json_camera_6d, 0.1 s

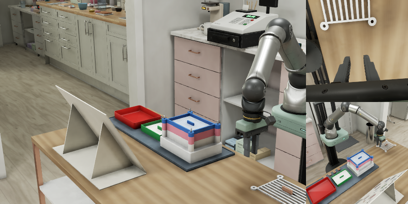R 339 173 1531, 2 95 32, -83 20 -52, 26. Base. Camera 771, -2 -94 -33
{"arm": {"position": [0.339, 0.173, 1.531], "rotation": [0.557, 0.254, -0.791, -0.830, 0.196, -0.522], "gripper": 0.026}, "base": [0.000, 0.000, 0.000]}

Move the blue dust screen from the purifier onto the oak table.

{"arm": {"position": [0.304, 0.144, 1.563], "rotation": [0.558, 0.257, -0.789, -0.830, 0.197, -0.522], "gripper": 0.026}, "base": [0.000, 0.000, 0.000]}
